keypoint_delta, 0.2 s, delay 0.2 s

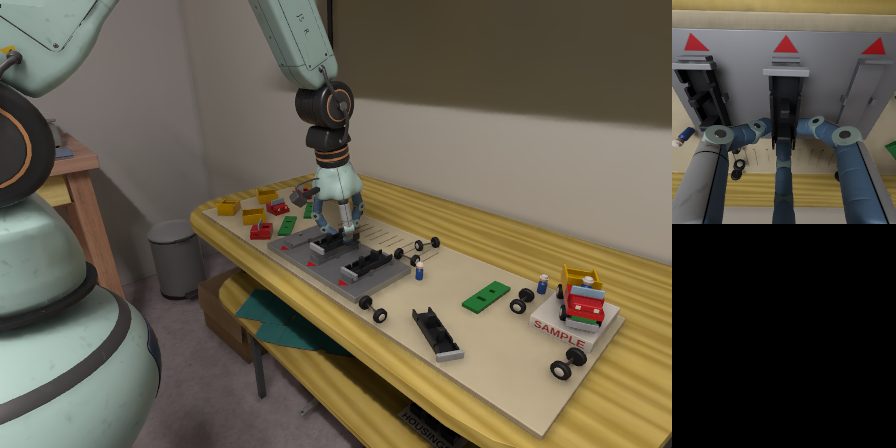R 10 325 681, 12 99 11, -22 -8 97, 20, tips 0 -22 146, 19 12 146, -8 4 141. Base. Camera 384, -1 41 91, 100 2 0

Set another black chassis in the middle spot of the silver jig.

R500512501497500513503502483t500510496i492488495m500500499 B500500500
